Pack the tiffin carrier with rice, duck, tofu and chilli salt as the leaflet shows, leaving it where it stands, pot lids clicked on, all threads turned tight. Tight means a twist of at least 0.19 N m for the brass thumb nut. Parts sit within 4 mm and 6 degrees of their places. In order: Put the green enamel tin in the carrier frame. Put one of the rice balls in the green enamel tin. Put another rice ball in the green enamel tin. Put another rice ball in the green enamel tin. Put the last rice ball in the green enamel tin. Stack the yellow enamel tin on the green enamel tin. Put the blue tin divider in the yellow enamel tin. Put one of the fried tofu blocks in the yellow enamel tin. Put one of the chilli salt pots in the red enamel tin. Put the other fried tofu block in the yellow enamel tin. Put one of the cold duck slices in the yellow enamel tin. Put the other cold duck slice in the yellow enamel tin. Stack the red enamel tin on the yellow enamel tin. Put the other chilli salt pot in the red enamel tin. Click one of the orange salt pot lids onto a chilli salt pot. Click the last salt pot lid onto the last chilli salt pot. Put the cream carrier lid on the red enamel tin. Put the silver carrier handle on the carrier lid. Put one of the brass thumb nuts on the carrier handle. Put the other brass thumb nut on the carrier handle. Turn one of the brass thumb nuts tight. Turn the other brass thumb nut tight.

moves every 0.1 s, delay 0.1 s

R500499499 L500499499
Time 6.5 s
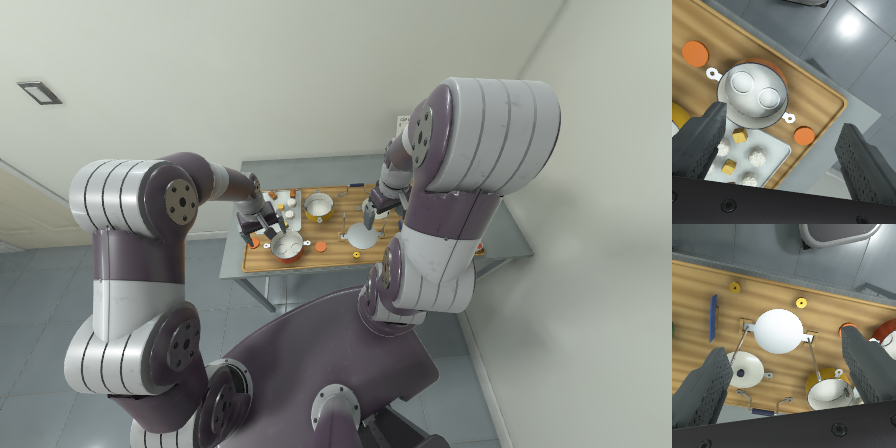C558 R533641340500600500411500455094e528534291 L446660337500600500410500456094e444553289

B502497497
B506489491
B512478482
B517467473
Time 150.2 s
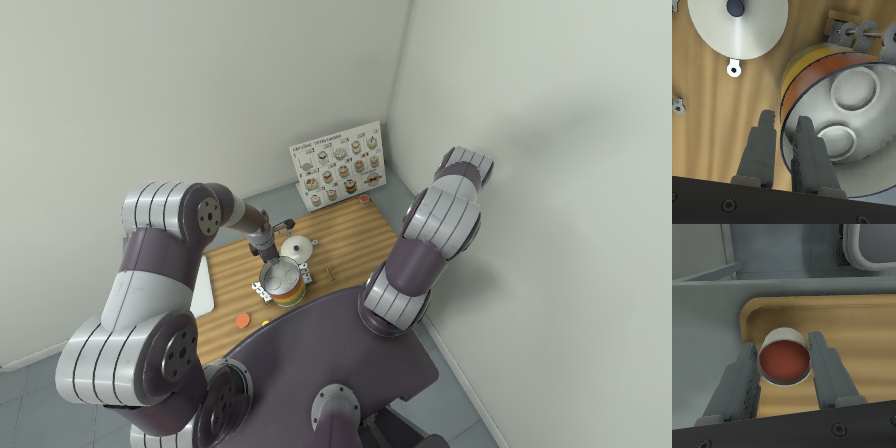C558 R564708339500600500420500441043e556578330 L446679328500600501539501408019e444563291

R453461487500483501500 L472487482500524500500
R448466485499482501500 L462492475500531500500
R446470485499482501500 L457497471500535501500
R445473484500482501500 L454501470500537501500
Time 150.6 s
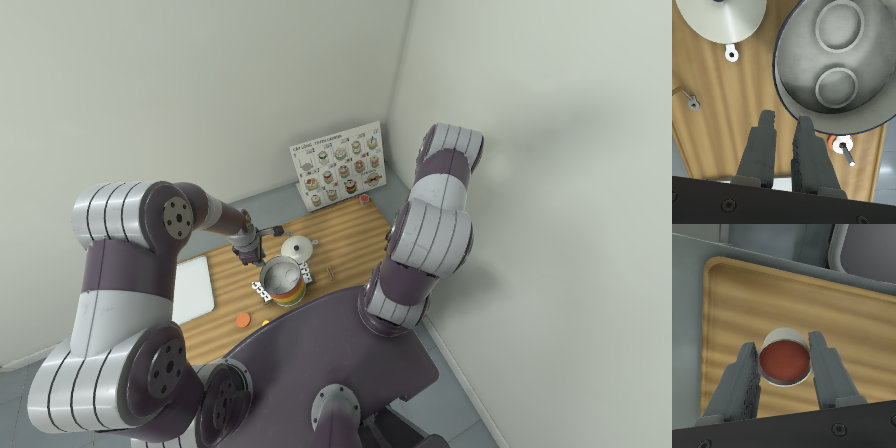C558 R545692335501600500437501422043e539563323 L434675321500600501503501400019e436558285

R445474484500482502500 L454503470499537501500
R444476483499482502500 L455504469499536501500
R443478483499482502500 L455506470500536501500
R444480483500482501500 L455509470500536501500
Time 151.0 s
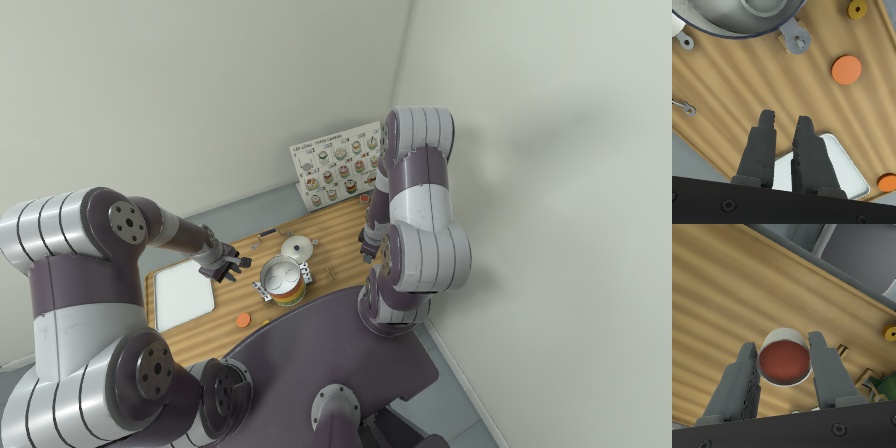C558 R522680330501600500459501409043e521552317 L415676309500600501451501413019e424557279

R444482483500483501500 L456511471499535501500
R449485484499484501500 L465512476499530501500
R454489484499485502500 L474512482500523501500
R453490484498485502500 L482512487500518501500
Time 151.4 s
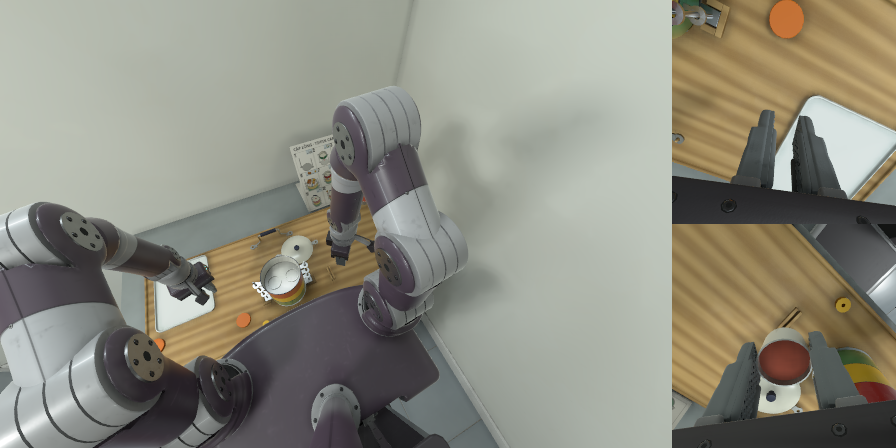C558 R500671325501600501482501402043e506545311 L399681299501600501417501445019e413560277

R447487484498484501500 L489511492500513501500
R443486483499483501500 L495508495499508501500
R441487483499482501500 L498503497
R441492484499482501500 L500500498500501501500
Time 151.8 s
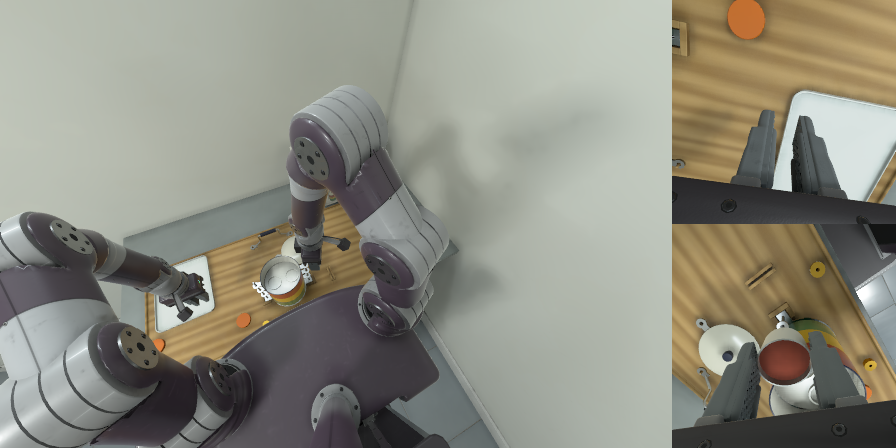C558 R478666319501600501506501400043e497544302 L395685296500600500409500459019e410563277

R440498485499482501500
R446508486499483502500
R457520488499485502500
R471531492499488501500
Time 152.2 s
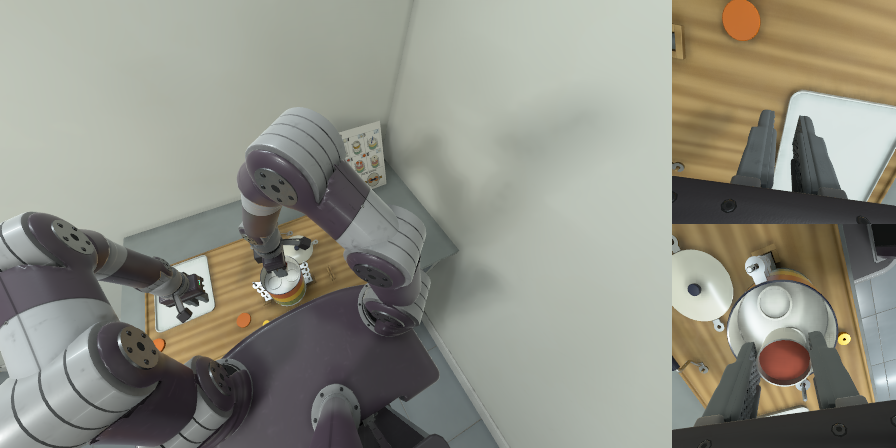C558 R454668313501600500531500405043e483550299 L395685296500600500408500460019e410563277

R486537496499491501500 L501499500
R495536498500495501500
R500526499
R501515499
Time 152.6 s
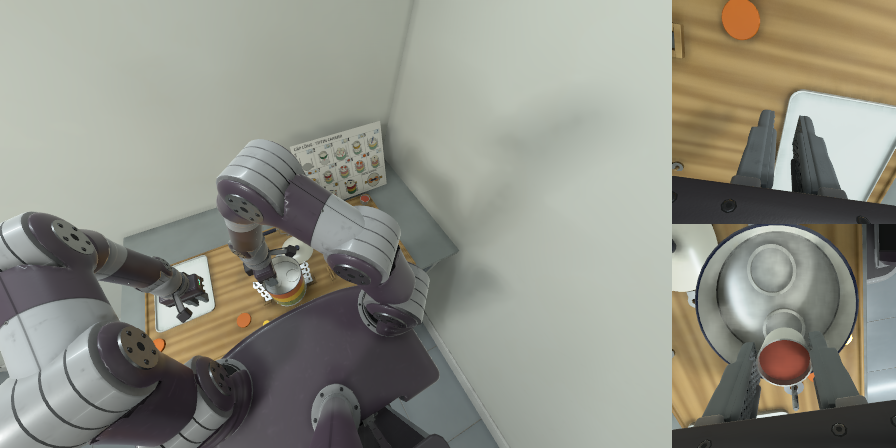C558 R448683312501600500541499409043e473561301 L395685296500600500409500460019e411563277

R501506499
hold
hold
hold
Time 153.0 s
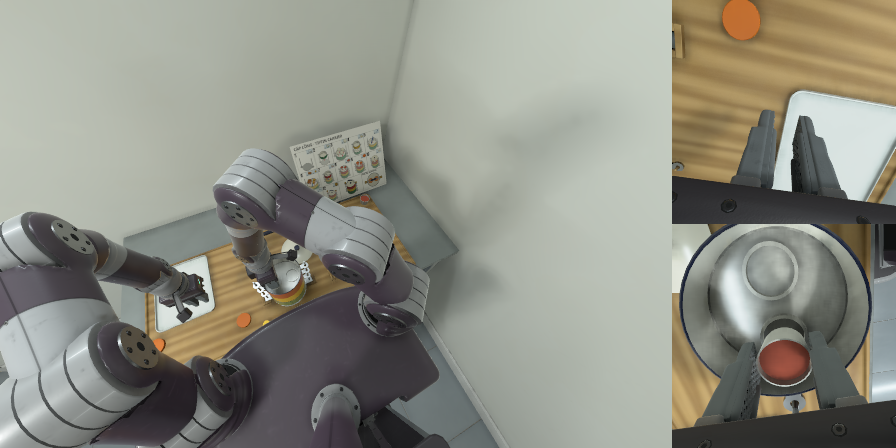C558 R448685311501600500541500409043e472562302 L395685296500600500409500460019e410563277

hold
R501499501 L502499500
L503499500
R502499501
R502499500
L501499500
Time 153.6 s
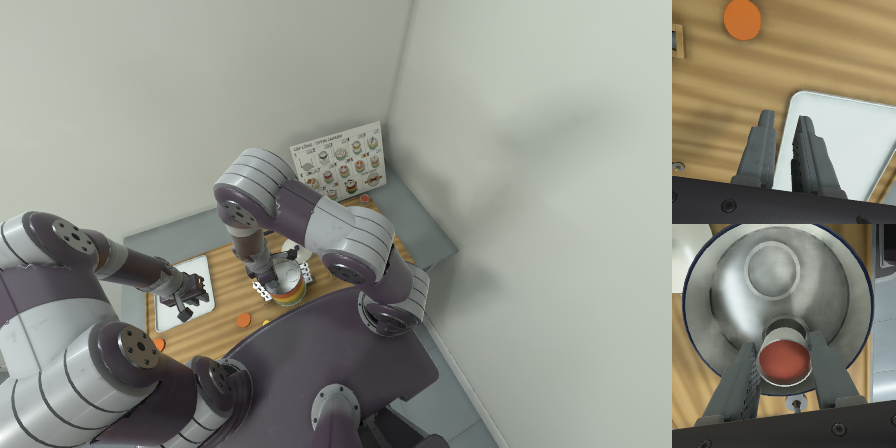C558 R449685312501600500541500409043e473562302 L395685296500600500409500460019e411563277

hold
R501500499
R501501499
R502503499
R502504499
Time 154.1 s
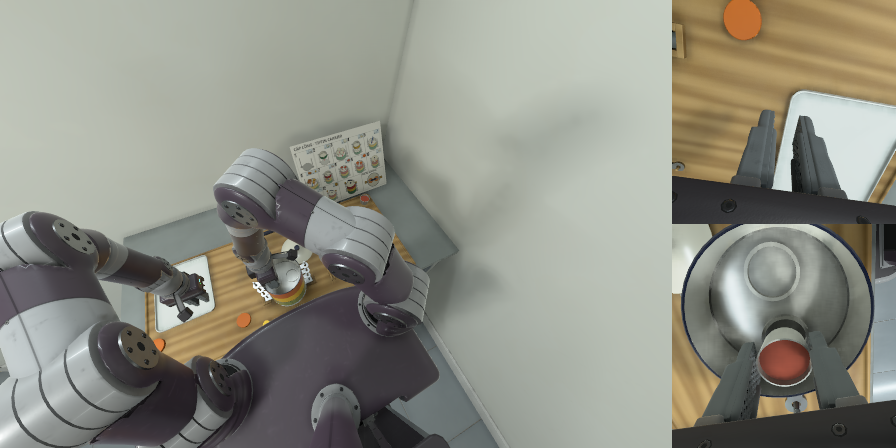C558 R448686312501600500541500409043e472563302 L395685296500600500409500460019e411563277

R501504499
R501504499
R502504500
R502504500
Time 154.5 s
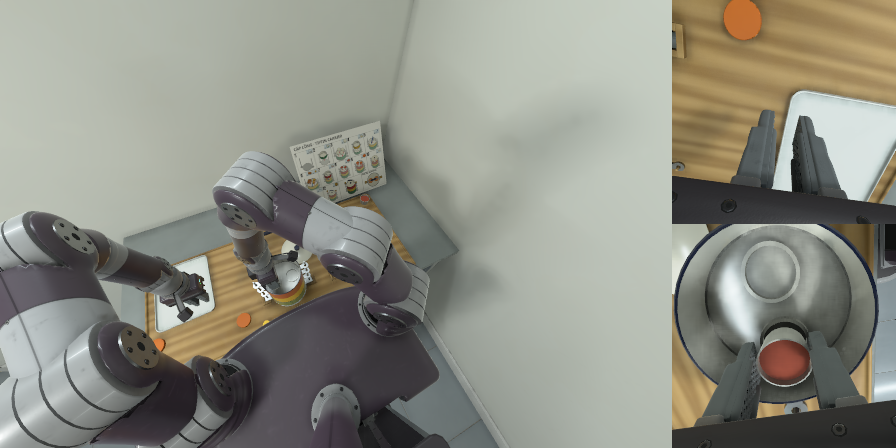C558 R449688312501600500541500409043e471565303 L395685296500600500409500460019e411563277

R502504500
R501504499
R501503499500500500510
R501501500500500500506
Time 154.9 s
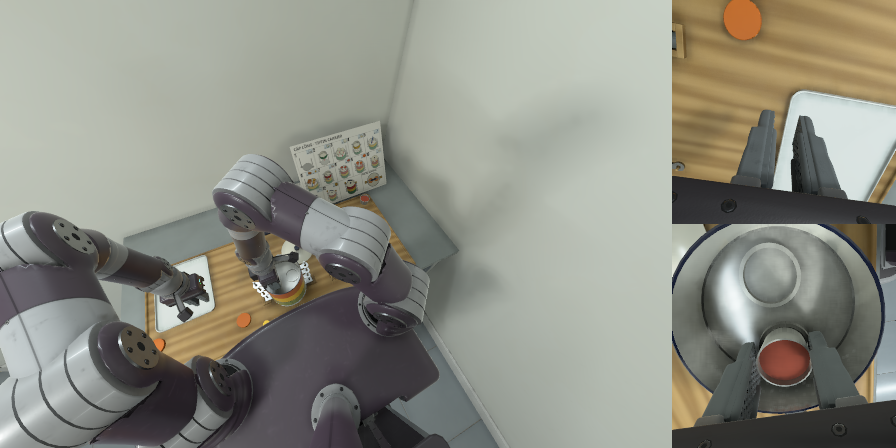C558 R449690312501600500541499409043e470566303 L395685296500600500409500460019e411563277

hold
hold
hold
hold
R501490499
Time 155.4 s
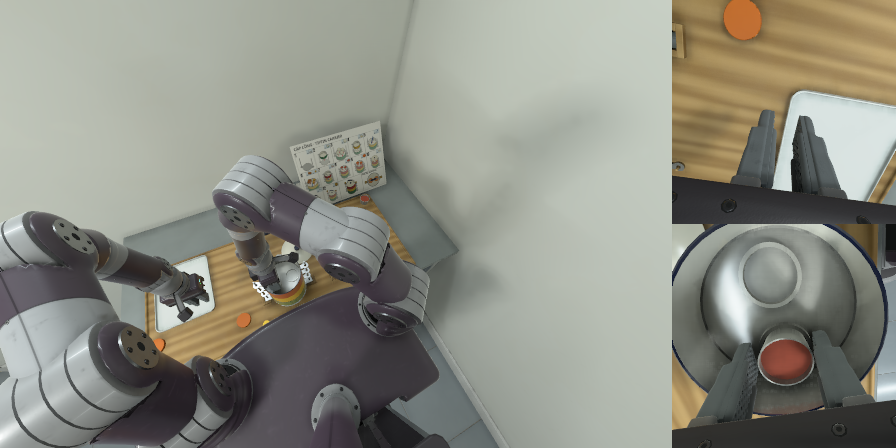C558 R449690312501600500541499409049e470566303 L395685296500600500409500460019e411563277

R501481499
R502474500
R505473504500499501500
R511477517
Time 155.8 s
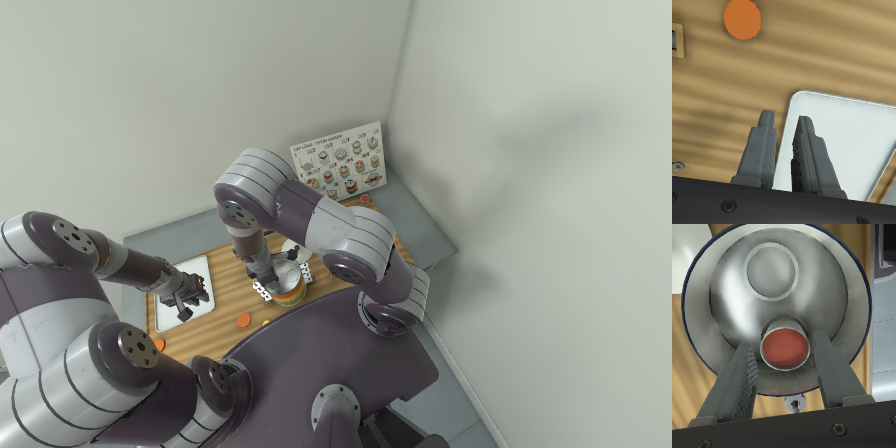C558 R449682312500600500541500409049e476559302 L395685296500600500409500460019e411563277

R518485530500499500511
R526493543500499499500
R531498550
R535503552501498500500
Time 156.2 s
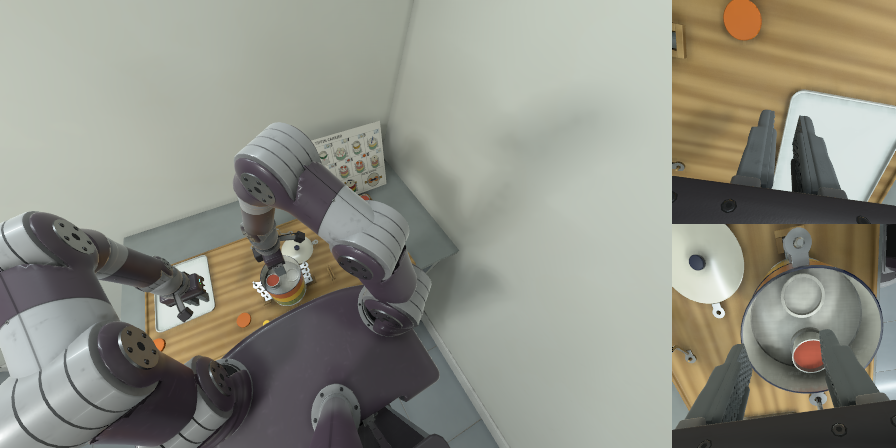C558 R457677326500600499542500409060e484556312 L395685296500600500409500460019e411563277

R536505552501498500500
R536507551501498499500
R537508551
R537509550501499499500
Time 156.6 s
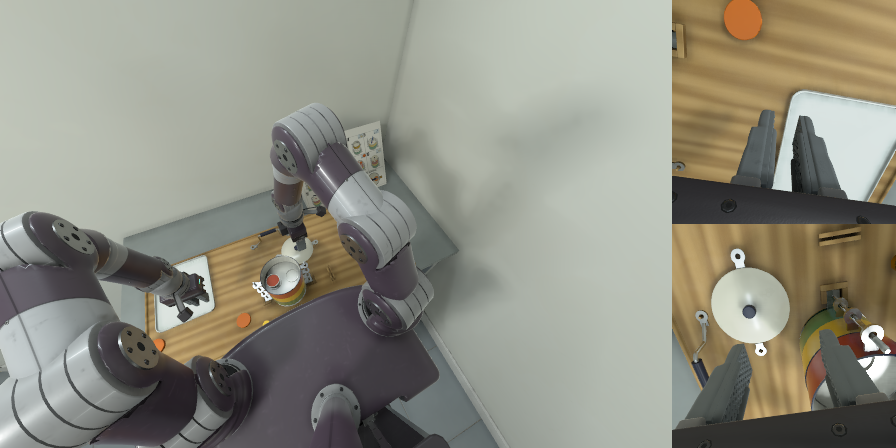C558 R471679348499600499545499411060e493559326 L395685296500600500409500460019e410563277

R538510550501498500500
R538511549
R539512548501498499500
R540513547
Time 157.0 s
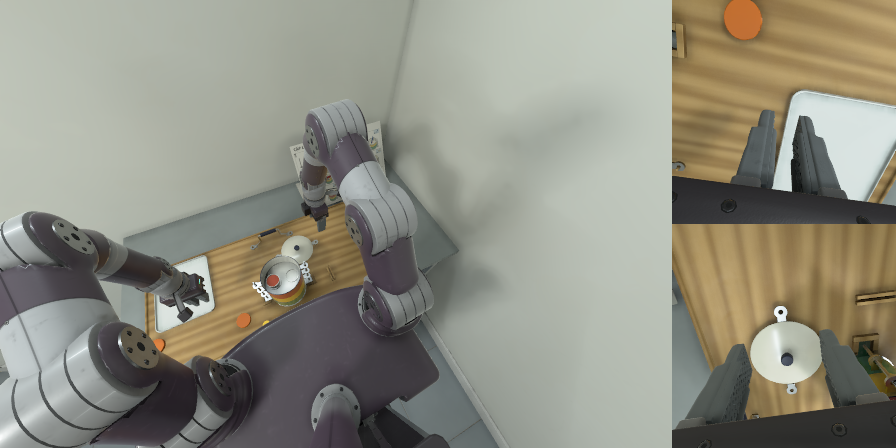C558 R486684369499600499547499412060e503567339 L395685296500600500409500460019e410563276

R540513546502499499500
R541513546502498500500
R542514546
R542515545501499499500
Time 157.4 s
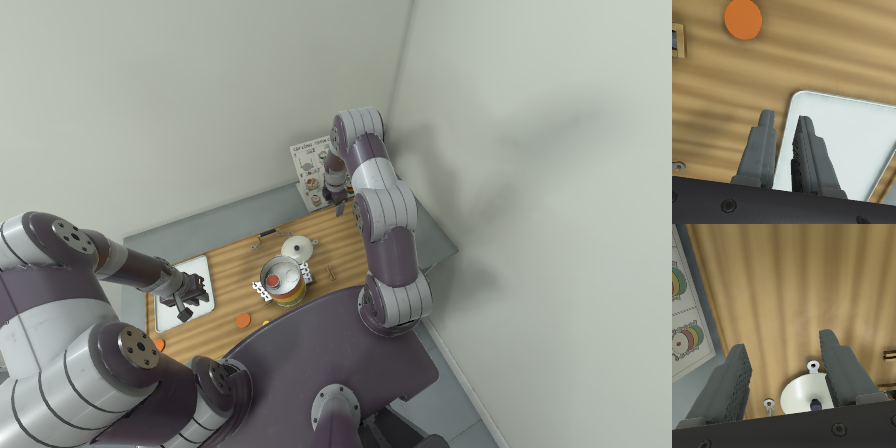C558 R503689388499600499549500413060e514577349 L395685296500600500409500460019e410563276

R542516543501498499500
R542517542
R542518540
R538519534501499500500
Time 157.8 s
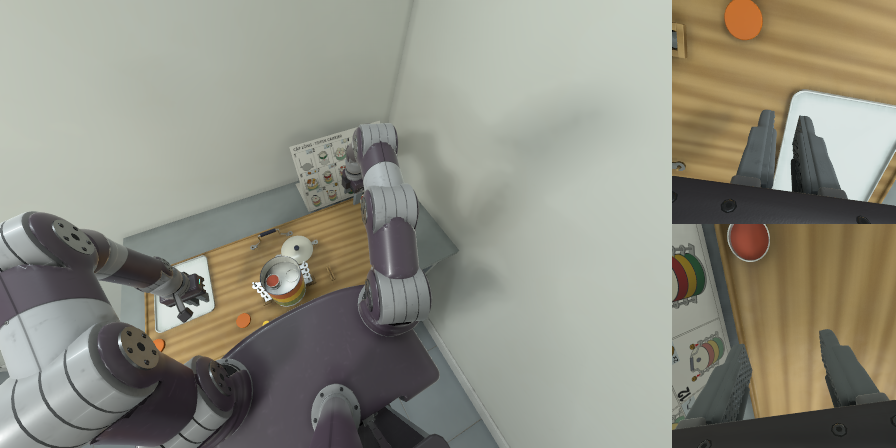C558 R520697407499600498551499414060e525594357 L395685296500600500409500460019e410563276

R532519527501498500500
R522516517
R512512509
R505506503502500499500
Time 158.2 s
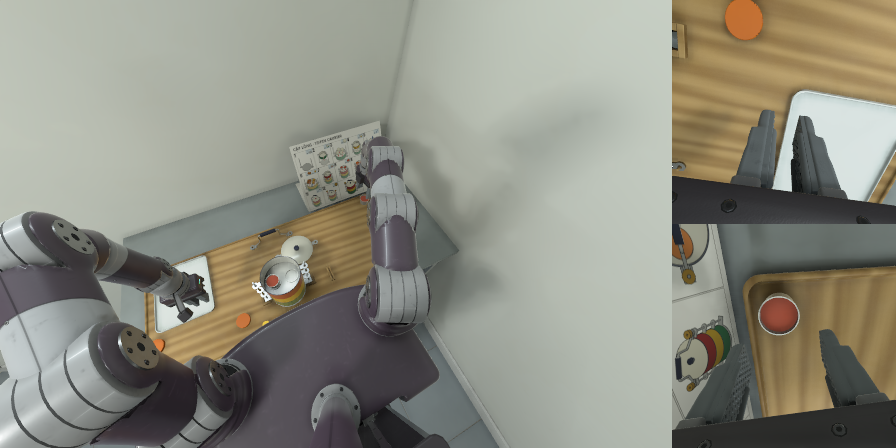C558 R532704417499600498553499415060e531609359 L395685295500600500409500460019e410563276

R501502500
hold
hold
hold
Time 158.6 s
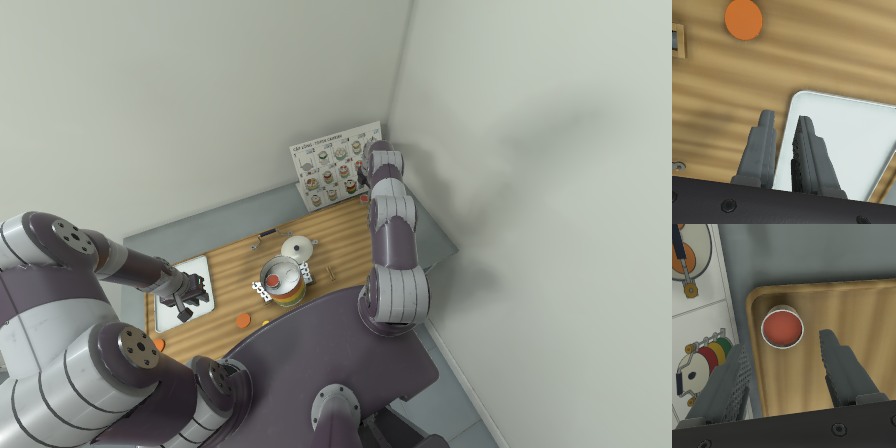C558 R533705417499600500553500415060e531609359 L395685296500600500409500460019e410563276

hold
R499499498
hold
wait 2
R499505499
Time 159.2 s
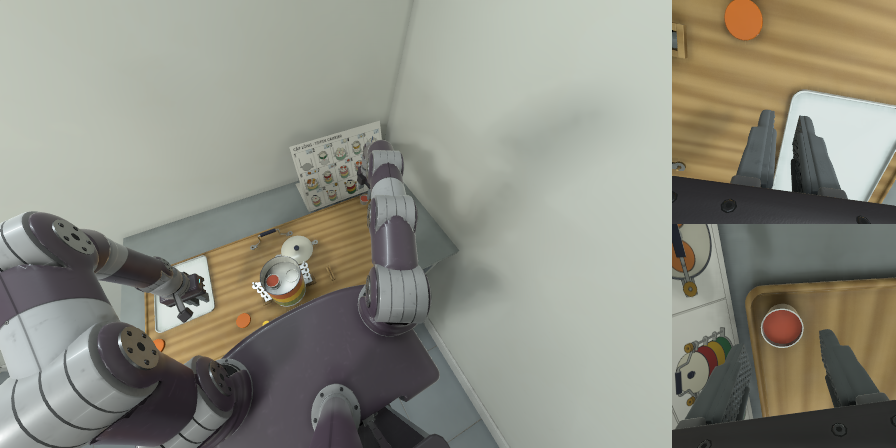C558 R533705417499600500553500415060e531609359 L395685296500600500409500460019e410563276

R499513499
R500522499
R500527499500500499500
R500523498
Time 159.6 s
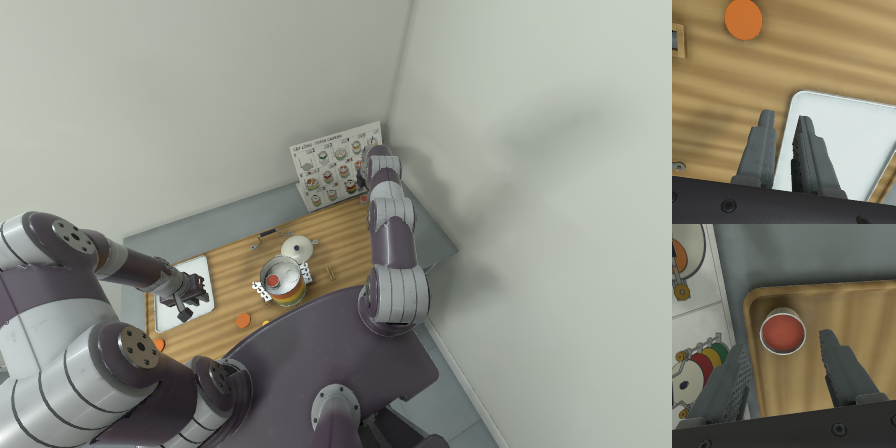C558 R532712417500600499553500415060e530619359 L395685296500600500409500460019e410563276

R500515499500500500500
R500508499
R500504499
hold
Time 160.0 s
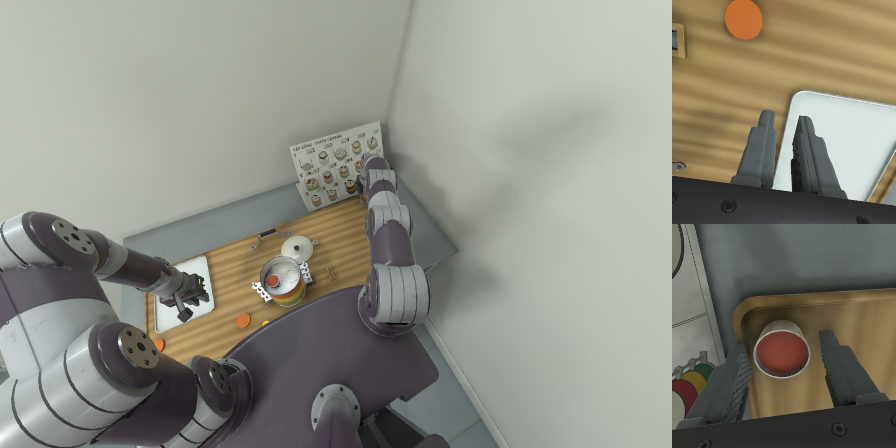C558 R532719417500600499553499415060e530626358 L395685295500600500409500460019e410563276

hold
hold
R500498498500500500479
hold
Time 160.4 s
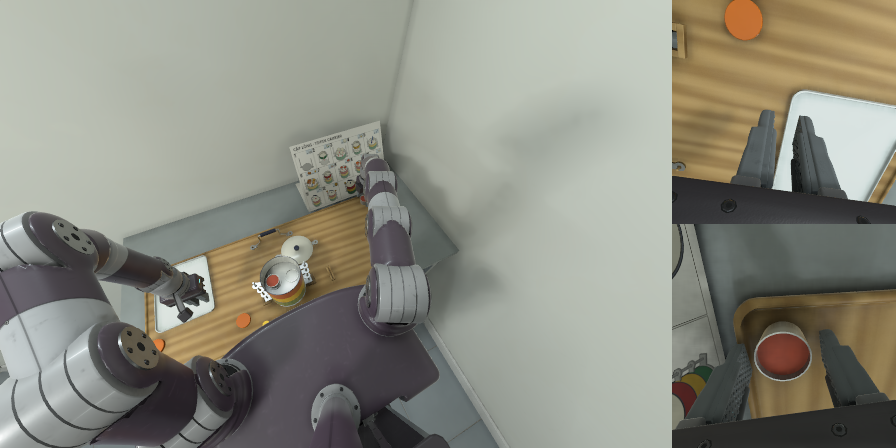C558 R532719417500600499553499415056e530626358 L395685296500600500409500460019e410563276

hold
hold
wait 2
R498491497501500500500
R496481494
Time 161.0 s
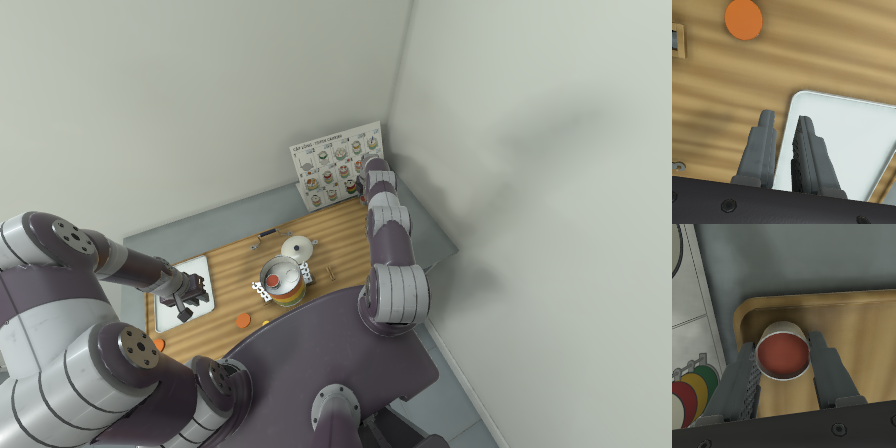C558 R532718417500600499553499415043e530623358 L395685295500600500409500460019e410563276

R487471482501501500500
R478466467
R471463457499502500500
R468464453
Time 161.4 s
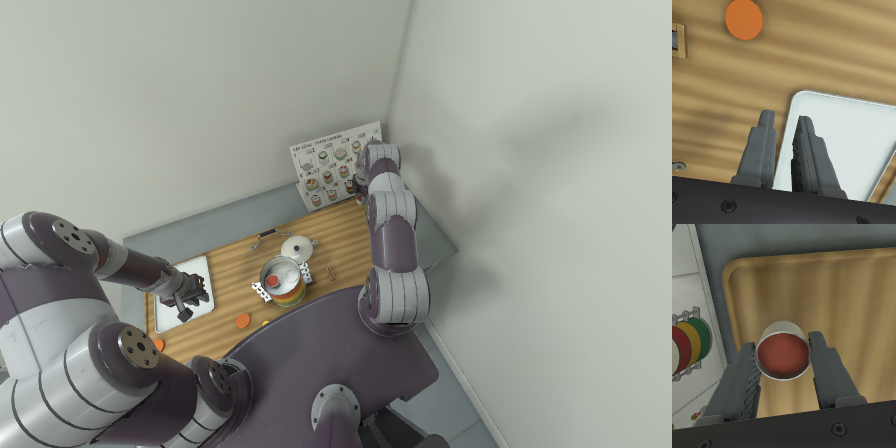C558 R524705406500600501551501414043e525596357 L395685295500600500409500460019e410563276

R466467451498502500500
R466468451
R466469451499501500500
R466470450499502500500
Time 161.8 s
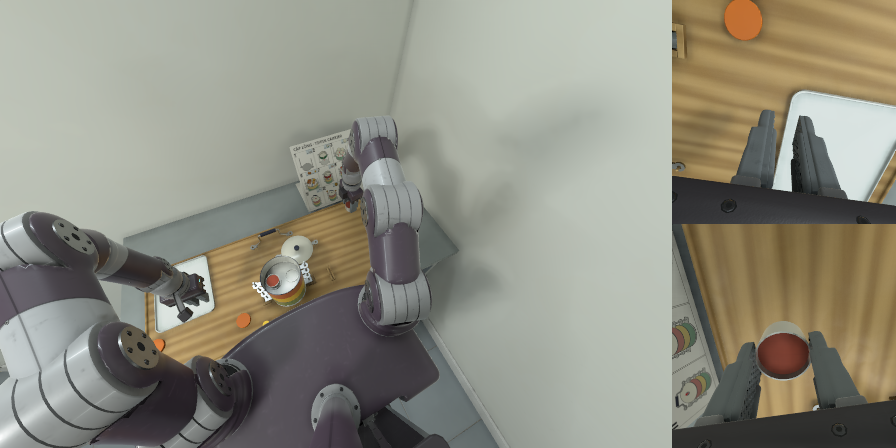C558 R510692386500600501549501413043e516575347 L395685296500600500409500460019e410563276

R465472450
R465472450498501501500
R465473449498502501500
R465474449
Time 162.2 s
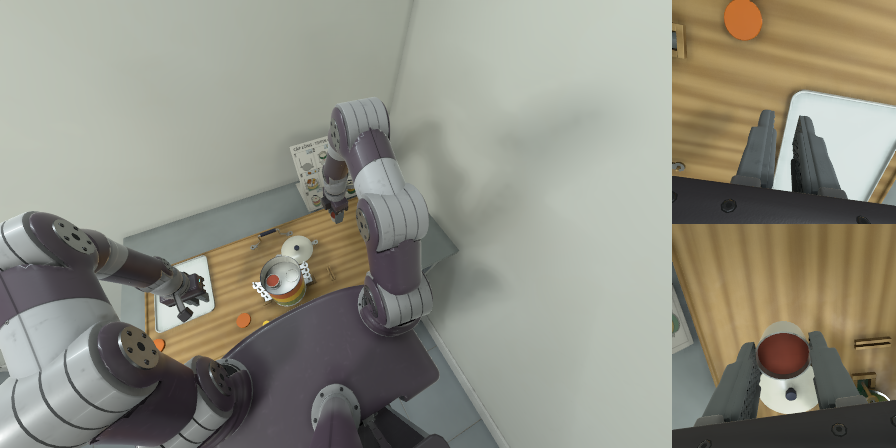C558 R495680365500600501547501412043e507560333 L395685296500600500409500460019e410563276

R464476449499502500500
R464477448
R464479447
R464482447498502501500
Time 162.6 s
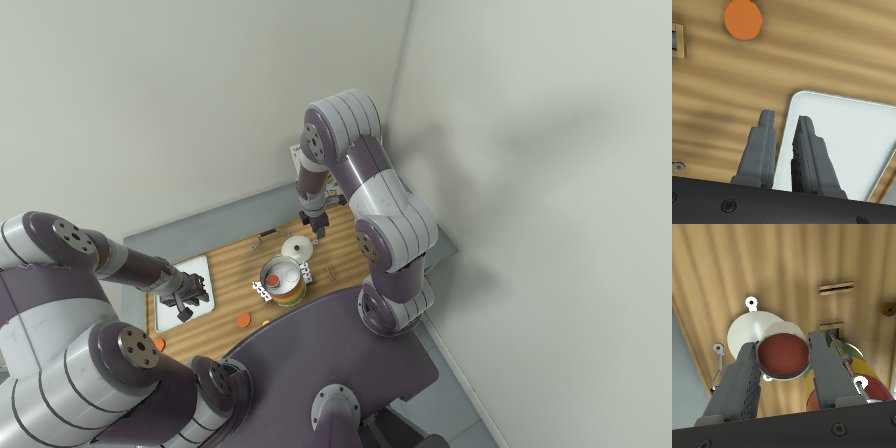C558 R480670344501600502545501411043e500551317 L395685296500600500409500460019e411563277

R463487447
R463494448499502501500
R468507454
R475519464498501501500
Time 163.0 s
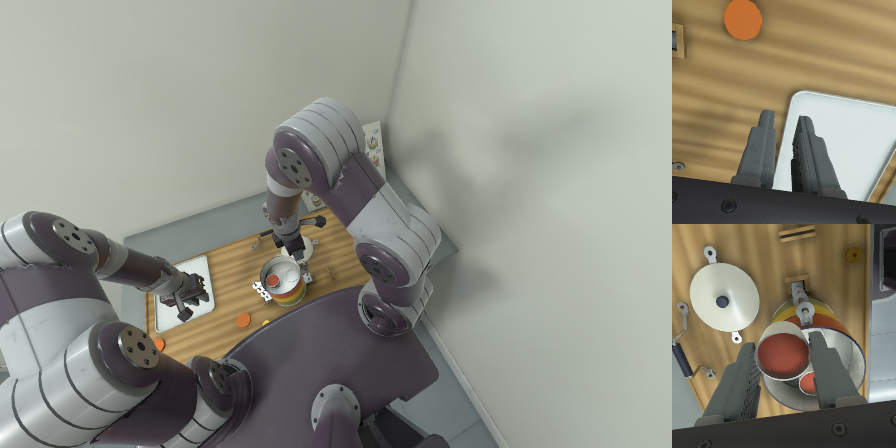C558 R465668323501600502542501409043e492549304 L395685296500600500409500460019e410563277

R484532479
R493539490499501501500
R498533497
R500521499
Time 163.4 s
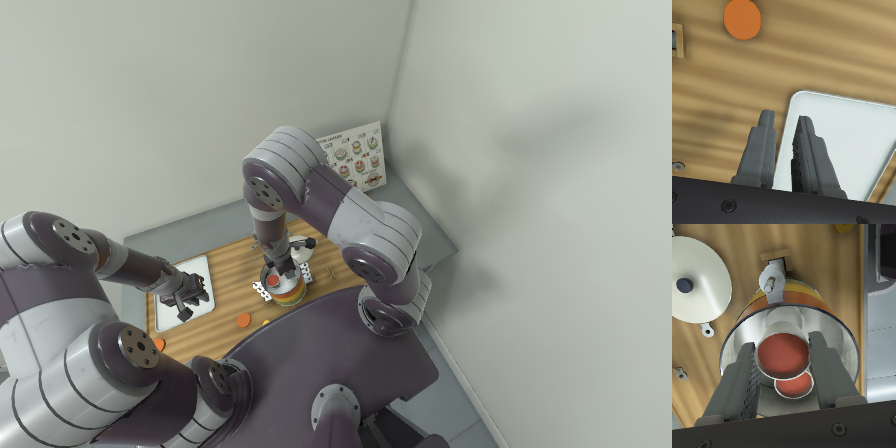C558 R461683317501600500541500409043e481559306 L395685296500600500409500460019e411563277

R500510499
hold
R501499500
Re491498504
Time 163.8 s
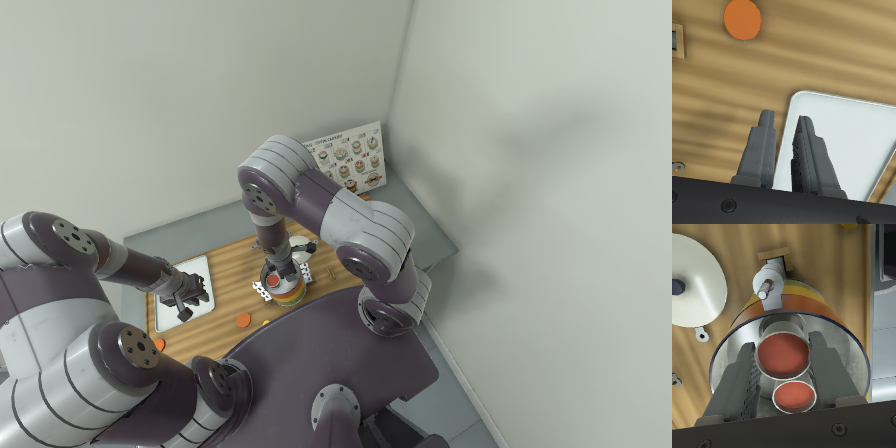C558 R461685317500600500541500409043e480561307 L395685296500600500409500460019e411563277

Re490498504
Re491499503
hold
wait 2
R501501499
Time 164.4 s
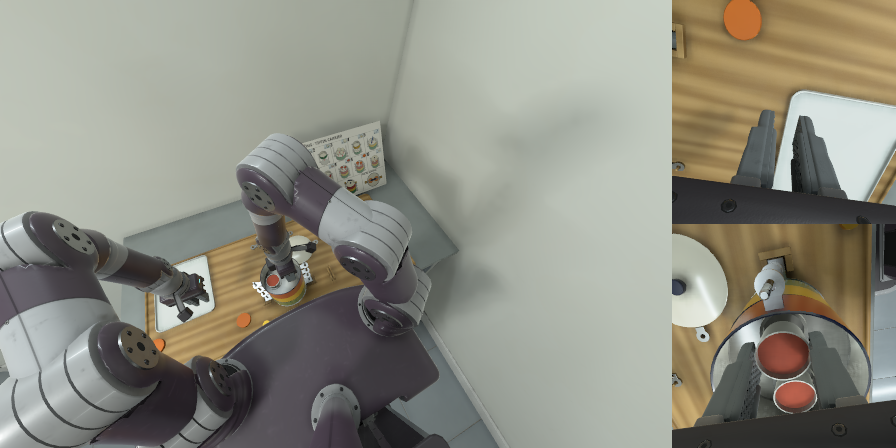C558 R461685317500600500541500409043e479560307 L395685296500600500409500460019e411563277

R501503499499500500500
R501504499
R501504499
R501504499
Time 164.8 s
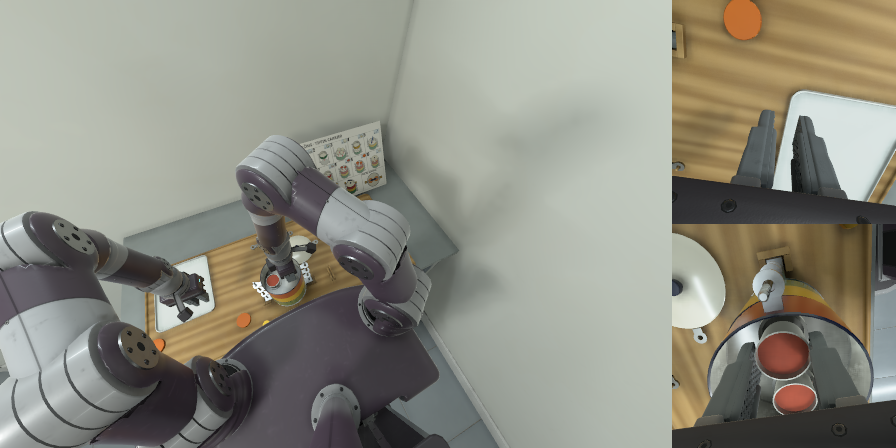C558 R461687317501600499541499409043e478562308 L395685296500600500409500460019e411563277

R501504499
R501503500
R501503500
R501504500
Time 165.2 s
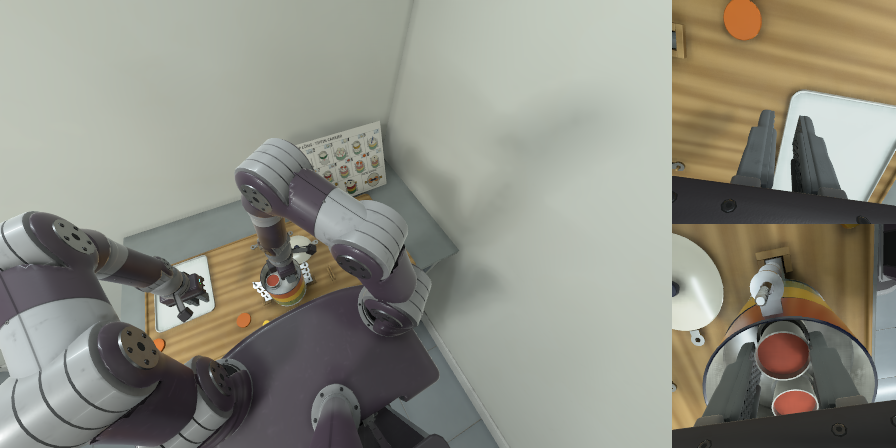C558 R461689317501600499541499409043e477564308 L395685296500600500409500460019e411563277

R501504499500500501510
R501502499500500501506
R501500499500500500500
hold
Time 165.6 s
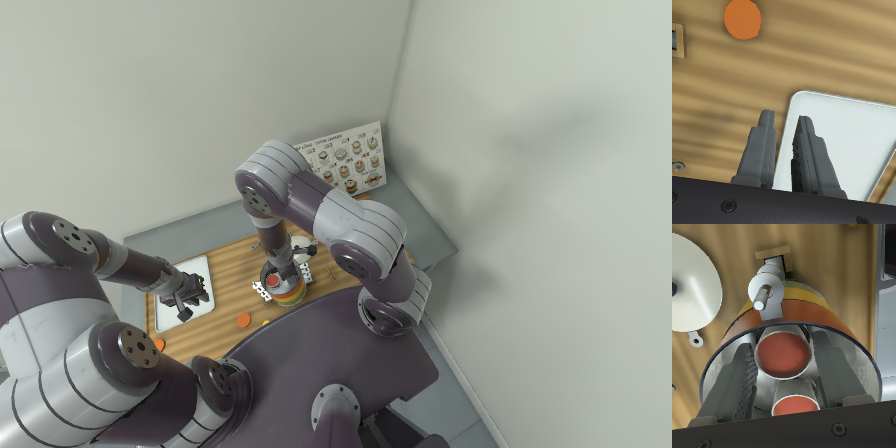C558 R461690317500600499541499409049e477565309 L395685296500600500409500460019e411563277

R501499500
hold
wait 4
R503499500
hold
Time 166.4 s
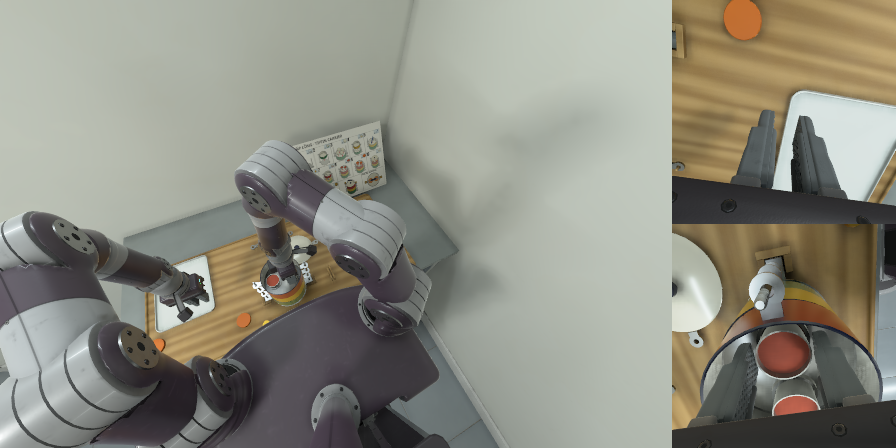C558 R461690317500600499541499409049e477564309 L395685296500600500409500460019e411563277

hold
R501500499
hold
R501498499 L502499499500501500540
R501491500 L505501498500505500540
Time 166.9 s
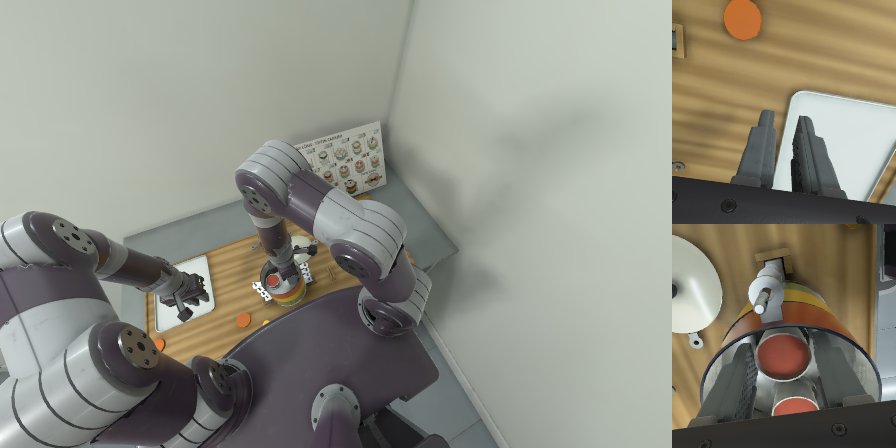C558 R462690317500600499541499409049e477564309 L395685296500600500408500460026e411563277

R502482500 L509504496500511500540
R503469501501504500500 L515509494500522500500
R505460504501510500500 L521513491500530500500
R511462514500516500500 L524515490500535500500
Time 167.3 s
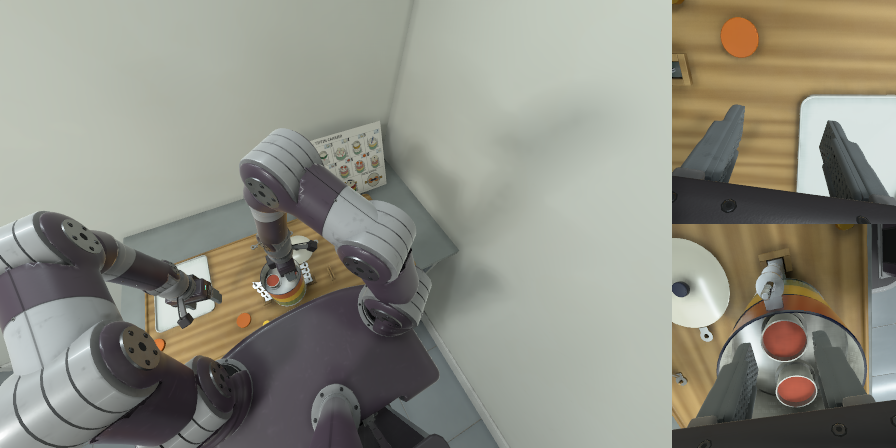C558 R462678318500600500535500406049e484555305 L401689294500600500401500488066e412565278

R518470526500521500500 L524516490500537500500
R526483538500525499500e514491506 L524517490500537500500e510515503
R531494546499528499500 L523518490500537500500e508516506
R533502549499530500500 L522520491501537500500e504517513
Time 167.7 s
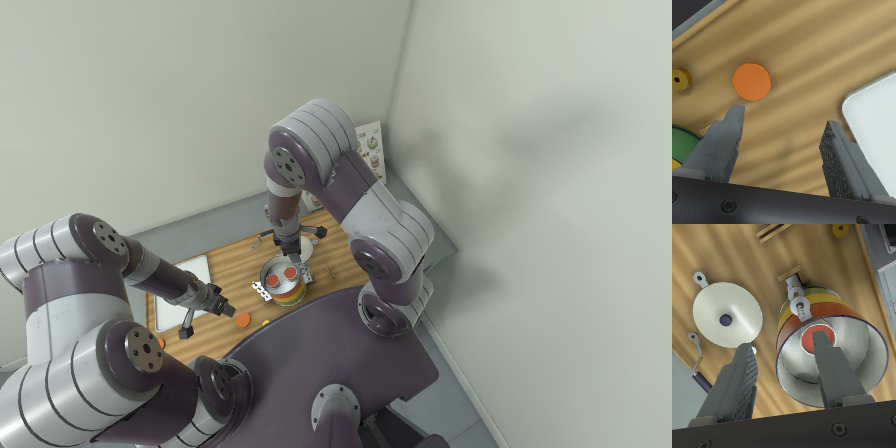C558 R471670333500600499501499400049e494549312 L410697290500600500410500543066e415571281

R533508549501529499500 L520521492501536500500e502519516
R532512549501529499500 L516520492500532500500
R532515548501530499500 L511517494500527500500
R532517546501530499500 L506513496500519500500
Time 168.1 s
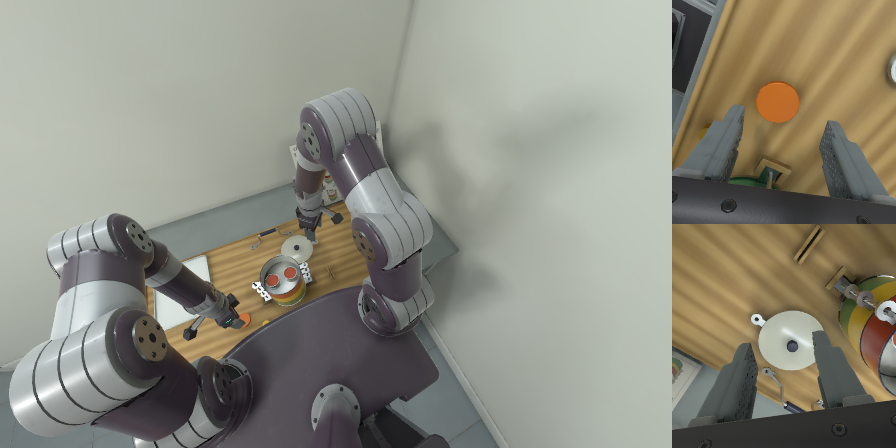C558 R485674353499600499459498409049e501555325 L417705287500600500439500579066e416579286

R531520544501529499500 L503508498500511500500
R526521538501525499500 L501503499501505500500
R521521531501521499500
R513517519502515500500 L500500499500500500500
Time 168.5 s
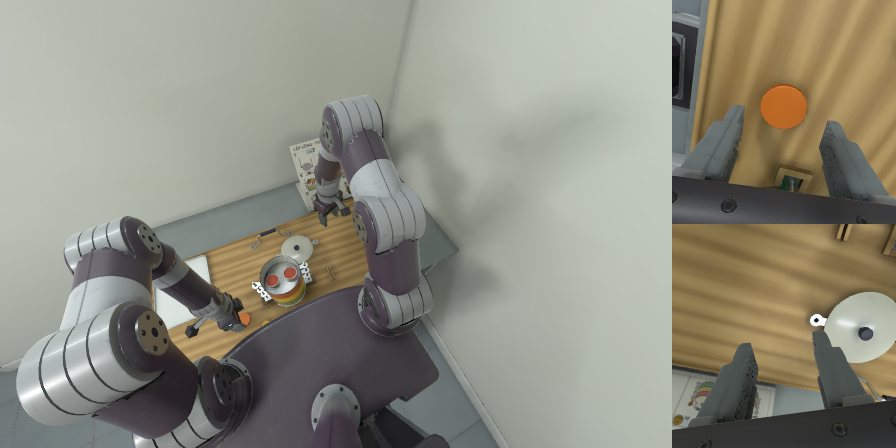C558 R495683369500600498429499430049e507564337 L417708286500600501448500586066e416581287

R507512509502509500500
R503506503501504499500
hold
R500500499501501500500 L500499499
